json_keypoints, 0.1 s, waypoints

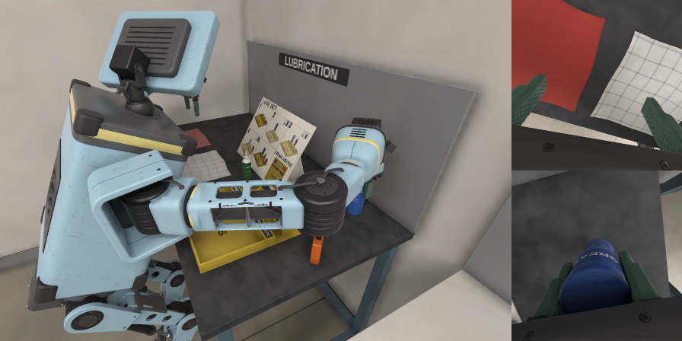R 650 -342 143, 17 -1 -98, -12 -99 -1, 50. L 423 480 212, -1 0 -100, 0 -100 0, 110. Base. Camera 28 -716 629, 45 71 -53, 84 -54 -1
{"right": {"points": [628.6, -340.3, 261.4, 653.8, -307.0, 143.6, 645.4, -376.6, 143.0]}, "left": {"points": [423.7, 479.8, 331.8, 422.7, 415.3, 211.6, 422.7, 545.3, 212.0]}, "base": [0.0, 0.0, 0.000]}

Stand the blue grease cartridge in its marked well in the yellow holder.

{"right": {"points": [627.6, -339.4, 263.0, 652.3, -311.2, 145.1, 645.1, -370.8, 144.7]}, "left": {"points": [421.5, 481.7, 331.6, 421.5, 416.8, 211.5, 421.5, 546.8, 211.6]}, "base": [-17.8, 27.0, 0.000]}
